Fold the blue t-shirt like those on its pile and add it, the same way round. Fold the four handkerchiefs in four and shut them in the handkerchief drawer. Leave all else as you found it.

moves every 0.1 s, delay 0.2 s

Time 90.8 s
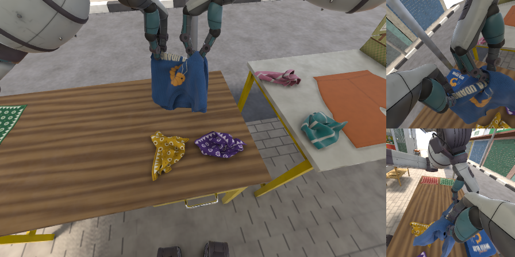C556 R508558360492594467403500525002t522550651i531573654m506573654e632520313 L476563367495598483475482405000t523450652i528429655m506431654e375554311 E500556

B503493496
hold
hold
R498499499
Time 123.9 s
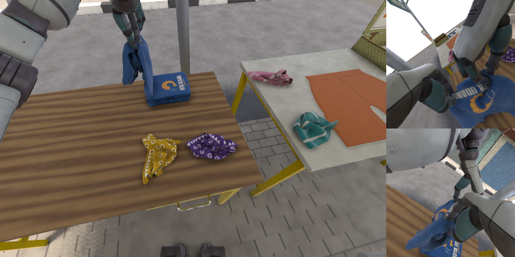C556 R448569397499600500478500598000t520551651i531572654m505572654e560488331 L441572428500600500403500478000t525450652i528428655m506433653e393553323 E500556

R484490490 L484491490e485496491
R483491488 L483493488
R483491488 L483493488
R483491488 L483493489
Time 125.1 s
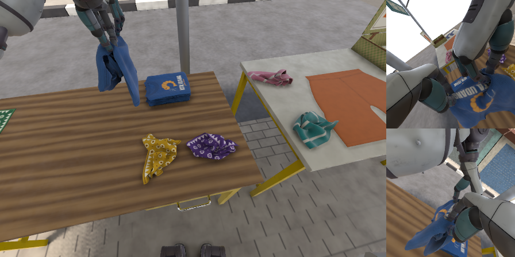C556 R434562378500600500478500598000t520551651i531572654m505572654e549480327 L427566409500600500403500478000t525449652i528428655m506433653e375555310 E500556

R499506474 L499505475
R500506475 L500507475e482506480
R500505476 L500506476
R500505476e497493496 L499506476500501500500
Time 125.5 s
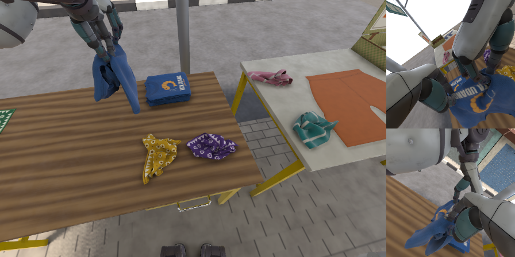C556 R434565368500600500478500598000t520551651i531572654m505572654e549477326 L427569399500600500403500478000t525449652i528428655m506433653e368560302 E500556

R499505477 L500505477
R499504484 L499503485
L500502494499500499500
R500500501500501500500
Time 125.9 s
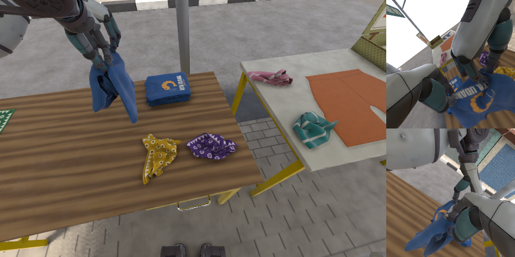C556 R434567358500600500478500598000t520551651i531572654m505572654e549475324 L427571389499600501402500478000t525449652i528428655m506433653e361561294 E500556

hold
hold
hold
hold
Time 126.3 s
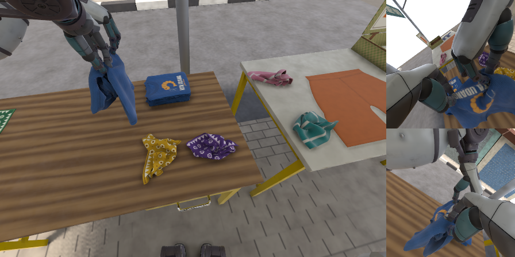C556 R434568358500600500479500598000t520551651i531572654m505572654e548475324 L427572388500600500402500478000t525449652i528428655m506433653e360562293 E500556

R500500499 L499499499
R500500499
L499499500
R499499499
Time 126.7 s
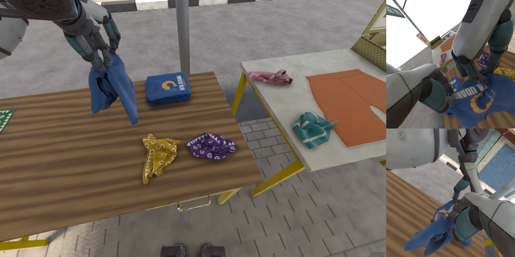C556 R434568358500600500479500598000t520551651i531572654m505572654e548475324 L427571388500600500402500478000t525449652i528428655m506433653e360562293 E500556

hold
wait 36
R501500500 L501500500
R502500501 L502500500 B500501500
R503500501 L503500501 B499502501
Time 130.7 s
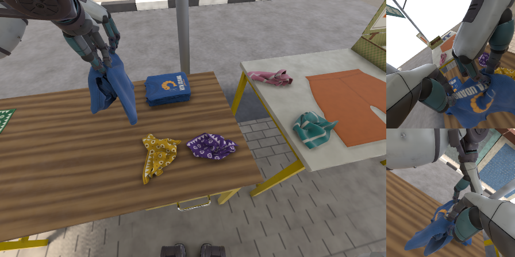C556 R433567357500600500479500598000t520551651i531572654m505572654e548475324 L427571388500600500402500478000t525449652i528428655m506433653e360562293 E500556

R503500501 L503500502 B499503501
R504500501 L504500502 B499503502
R506500502 L506500502 B499504502
R508500503 L508500502500501500500 B499504502
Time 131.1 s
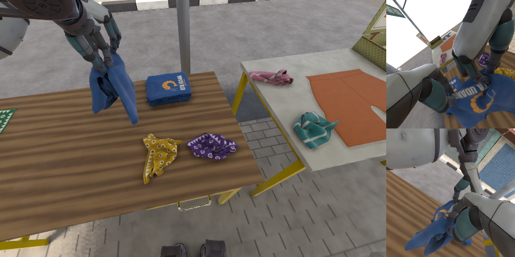C556 R434567358500600500479500598000t520551651i531572654m505572654e549475324 L428571389500600500402500478000t525449652i528428655m506433653e361562294 E500556

R509500503500501500500 L509500503 B499505502
R509500503 L510500503 B498506503
R510500503e508497498 L511500504500501500500 B498507503
R511500503 L512500503 B498508503
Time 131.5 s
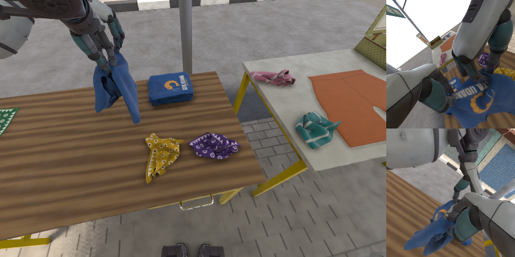C556 R437567359500600500479500598000t520551651i531572654m505572654e552475324 L431571390500600500402500479000t525449652i528428655m506433653e363562296 E500556

R512499504500501500500 L513500504 B497508504
R514499506 L515499505501501500500 B497509505
R515500505500501500500 L516499505 B497510505
R516500505500501500500 L517500505500501500500 B497511504
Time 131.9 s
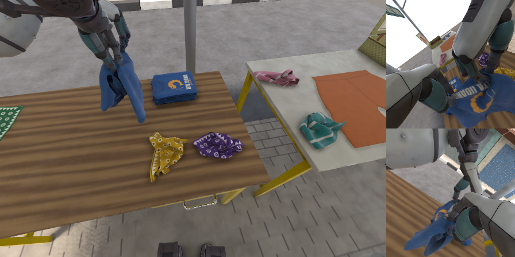C556 R442567360500600500480500598000t520551651i531572654m505572654e556474324 L436571391500600500402500480000t525449652i528428655m506433653e366562299 E500556

R516500505e514497498 L517501506 B497511505
R518500505499501500500 L519500506500501500500 B497511505
R519499506500502500500 L520499506 B497512506
R520501506 L522500505500502499500 B496513506
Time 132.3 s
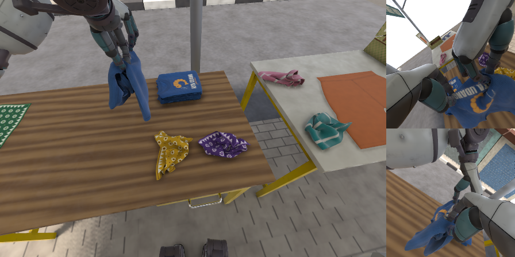C556 R449567362499600500481500598000t520551651i531572654m505572654e562474324 L443571393500600500402500481000t525449652i528428655m506433653e370563303 E500556

R521500506500501499500 L521500506e511498511 B496513506
R521500506499501499500 L522500506 B496513506
R522499506500502500500e518498496 L523499507501501500500 B496514507
R523500506500502500500e518498496 L525500507501502500500 B495515507
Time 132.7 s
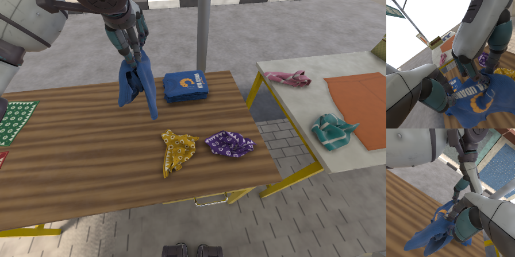C556 R457567365500600500483500599000t520551651i531572654m505572654e569474323 L452571396500600500401500484000t525449652i528428655m506433653e375563307 E500556

R523500506e520499496 L525500506500502500500 B495515507
R523500506500501500500e521500496 L525500506 B495516507
R525500507500502500500e521500495 L526499506500501500500 B496516507
R525500507e521501495 L527500507501502500500 B496516507
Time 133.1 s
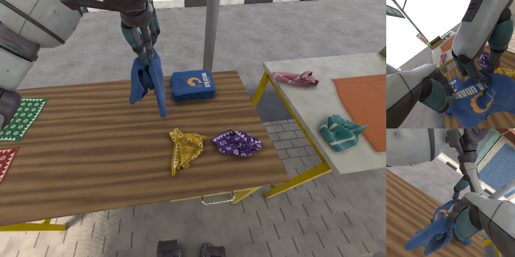C556 R466567367500600500485500599000t520551651i531572654m505572654e577474322 L462571399500600500401500485000t525449652i528428655m506433653e381562313 E500556

R526500507e523501494 L527501507 B495516508
R526499507500502500500 L528500507500502500500 B495517508
R526499505 L528499506 B495517508
R527499506500502499500 L528499506 B495517508
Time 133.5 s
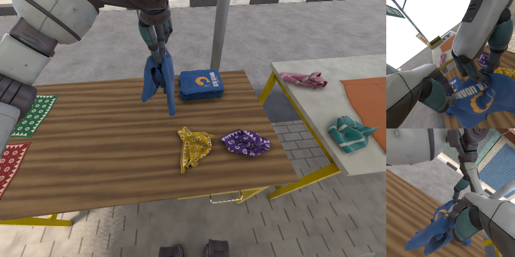C556 R477567370499600500487500599000t520551651i531572654m505572654e587474319 L473571402500600500401500487000t525449652i528428655m506433653e389562318 E500556

R527500506e522500492 L529500506501502500500 B495517508
R527500506500502500500e522501492 L530500506 B495517508
R528500506e523502491 L530500506500502499500 B495518508
R528501506500502500500e523503491 L529500505 B495518508
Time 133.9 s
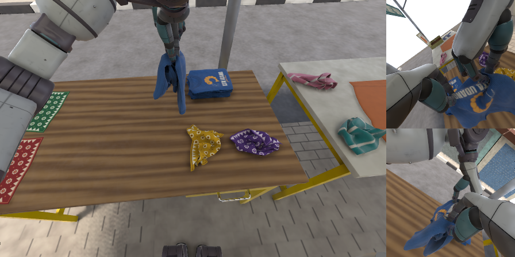C556 R488567373500600500490500599000t520551651i531572654m505572654e596475317 L485571404500600500401500490000t525449652i528428655m506433653e398561324 E500556

R527500506500502500500e522503491 L528500506500502500500 B495518508
R527499505e522503490 L529499506501502500500 B494517508
R528500505499502500500e522503490 L530500505 B494517508
R528500504e521504490 L530501504500501500500 B495517508
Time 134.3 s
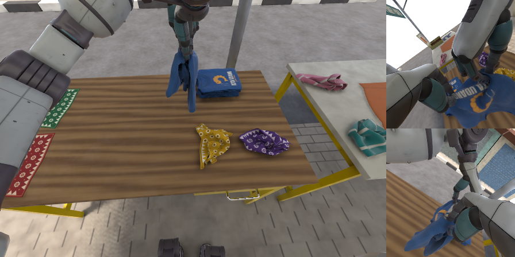C556 R499567375500600500493500600000t520551651i531572654m505572654e606476313 L497571407500600500400500492000t525449652i528428655m506433653e407560328 E500556

R527499505500502500500e521503489 L529498505501502500500 B495517508
R527501505e520504489 L529500505 B495517508
R527500505500502499500 L528500505500501500500 B495517508
R526499504 L528499504500502500500 B495517507
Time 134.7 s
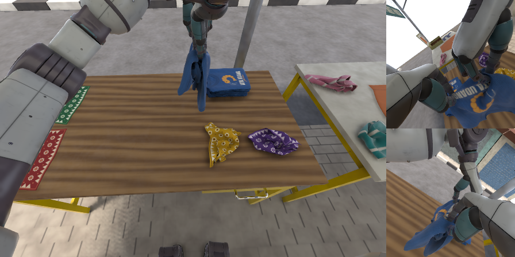C556 R511567377499600500495500600000t520551651i531572654m505572654e614478309 L509571409500600500400500495000t525449652i528428655m506433653e417558332 E500556

R526500503500502500500 L528500503 B495516507
R526500503 L527500503501501500500 B495516507
R525499504500501500500e517503488 L527500504501501500500 B496516508
R524500504500501500500e515501488 L526500504500502499500 B496516507
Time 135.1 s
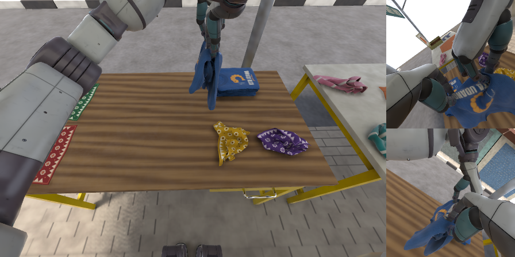C556 R522567379500600500497500600000t520551651i531572654m505572654e623480305 L521571411500600500400500497000t525449652i528428655m506433653e427556335 E500556

R523500503500502500500 L524500503500502499500 B496515507
R523500502 L523500503 B496514507
R523500502500501500500 L525500502501501500500 B496514507
R523500503500501500500 L524499502 B496513506
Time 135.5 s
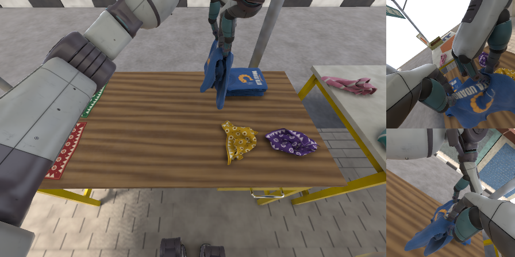C556 R532567381499600500499500600000t520551651i531572654m505572654e630482300 L532571412501600500400501499000t525449652i528428655m506433653e437555337 E500556

R521500503500502500500e511503490 L522500502500501500500e519491503 B496513506
R519499502 L520500502500501500500 B496512506
R518499502500501499500 L519499502501502500500 B496512505
R518500501 L519500501 B497511505
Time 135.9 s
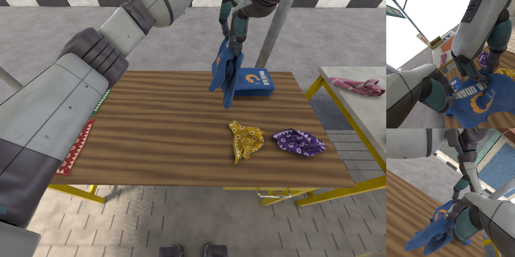C556 R541567382499600500501500600000t520551651i531572654m505572654e636484295 L541571413500600500400500500000t525449652i528428655m506433653e445552338 E500556

R518500501500501500500 L519500502 B497511505
R516500502 L518500502500501500500 B497510505
R515501502500501500500e507501492 L516500502 B497509504
R513500501 L515499501 B498509504
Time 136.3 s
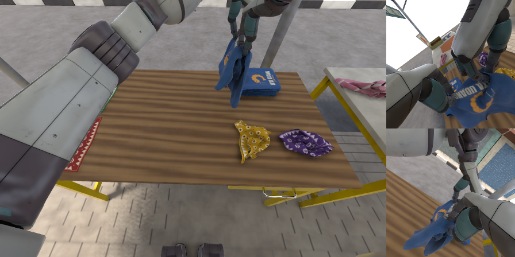C556 R549567382500600500502500600000t520551651i531572654m505572654e641486292 L550571414500600501400500502000t525449652i528428655m506433653e453550339 E500556

R513499500500501500500 L513500500 B498508504
R511500501 L512500501500501500500 B498507503
R510500501500501500500 L511500501 B498506503
R510500501 L511500501 B498506503
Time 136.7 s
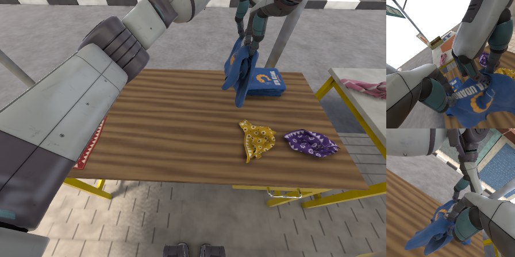C556 R555567383500600500503500600000t520551651i531572654m505572654e644487288 L556571415500600500400500503000t525449652i528428655m506433653e459548339 E500556

R509500501 L509500500 B498505502
R506500500 L506500500 B499505502
R505499500 L505499500
R504500501 L505500501500501500500 B499503501
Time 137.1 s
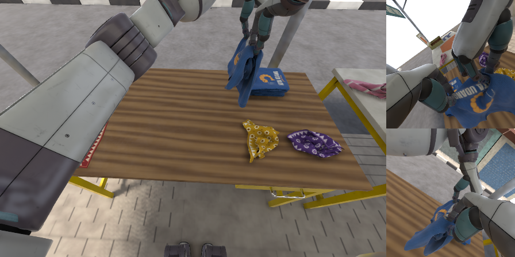C556 R558567383500600500504500600000t520551651i531572654m505572654e646489286 L560571415500600500400500504000t525449652i528428655m506433653e464546338 E500556

R503500501500501500500
R503500500 L503500500
hold
hold
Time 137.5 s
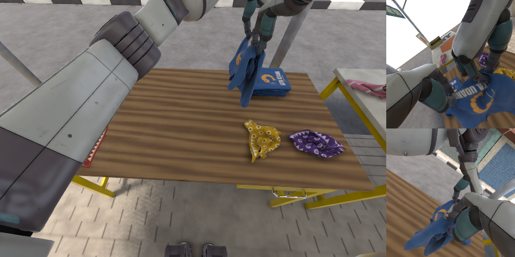C556 R560567383500600500505500600000t520551651i531572654m505572654e647489285 L562571415500600500400500505000t525449652i528428655m506433653e467545338 E500556

hold
hold
hold
hold
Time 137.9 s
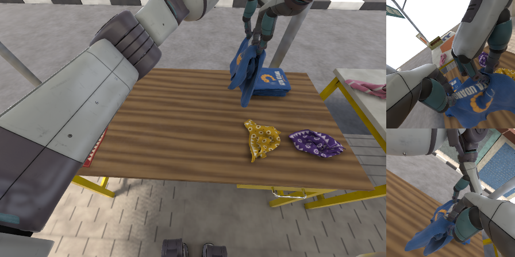C556 R561567384500600500505500600000t520551651i531572654m505572654e647490285 L562571415500600500400500505000t525449652i528428655m506433653e467545338 E500556

hold
hold
hold
hold
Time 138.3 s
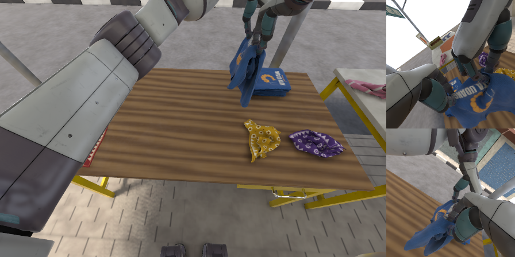C556 R561567384500600500505500600000t520551651i531572654m505572654e647490285 L562571415500600500400500505000t525449652i528428655m506433653e467545338 E500556

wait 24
R495506498500500498500e498506507 L495506498500500498500e487504502
R490512497500500495500e495512514 L491512496500500497500e477509502
R486517496499500494500e493515518 L487516496500500496500e474515501
R486516497499499493500e491513519 L487516497499500496500
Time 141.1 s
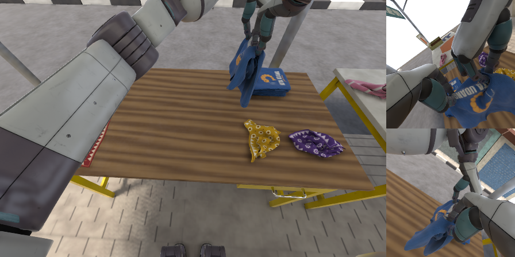C556 R559569383501600500505500600000t520551651i531572654m505572654e647490287 L561573415501600500400501505000t525449652i528428655m506433653e464546339 E500556

R487515496500499493500e489506517 L487516496499500496500
R488515495500500494500 L488516496499500496500
R488514495500500494500 L488515496500500496500
R487515496500500494500 L488514496500500496500
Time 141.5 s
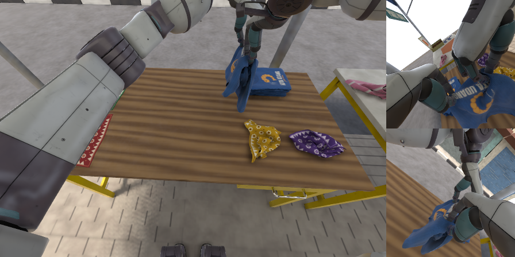C556 R555575381511599500505500600000t520551651i531572654m505572654e643495294 L556579413507600500400507505000t525449652i528428655m506433653e455552338 E500556

R485517497499499494500 L485516496499500497500
R483517498499499495500 L483516498499500497500
R482516498500500495500 L482516498
R481516497500500495500t504519493e476497520 L483516497500500497500
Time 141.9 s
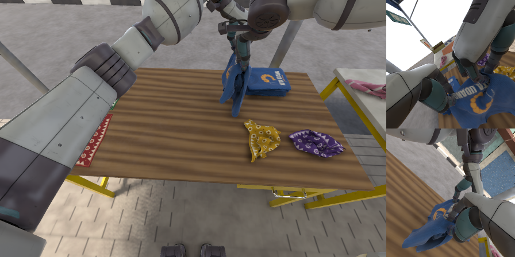C556 R549582380519598499504500600000t520551651i531572654m505572654e637495301 L551585411511599500401511504000t525449652i528428655m506433653e447561337 E500556

R482516497500500495500e474497520 L483515498500500497500
R482516498500500495500e475498519 L482515498499500497500
R482517497500500495500t504520492i498483494 L482515498499500498500
R482517498500500495500 L483517498500500498500
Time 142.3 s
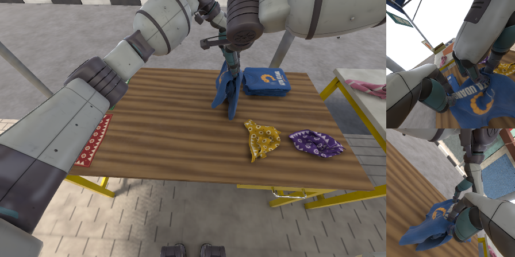C556 R542588379526597499504500600000t520551651i531572654m505572654e627494309 L544592411515599500401515504000t525449652i528428655m506433653e439568334 E500556

R482516498500500495500m501492497 L483516498500500498500
R482517498500500495500i499482493 L483515498500500497500
R482517497500500495500 L482515498
R483515498499500496500m500492496e474503515 L483514498500500498500
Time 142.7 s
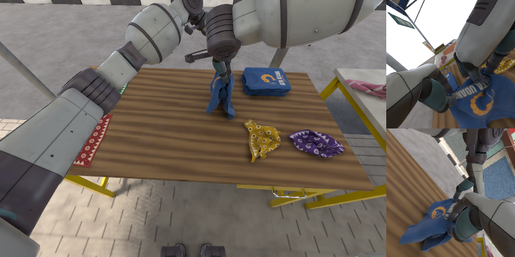C556 R535595378533594499504500600000t520551651i530571654m506571654e616495317 L537599409518598499402518504000t525449652i528428655m506433653e433574331 E500556

R489510498 L490510499
R496503499500500499500
hold
hold
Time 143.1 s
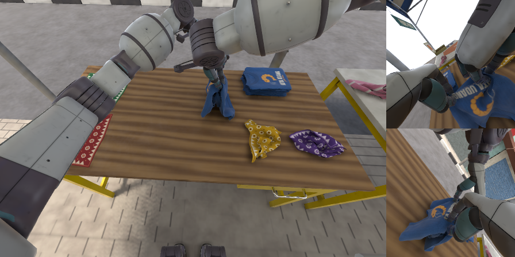C556 R530600377537593498505500600000t520551651i531571654m505571654e607497323 L531603409521598500402521504000t525449652i528428655m506433653e428579328 E500556

L500500499
hold
R500500502
R500500502
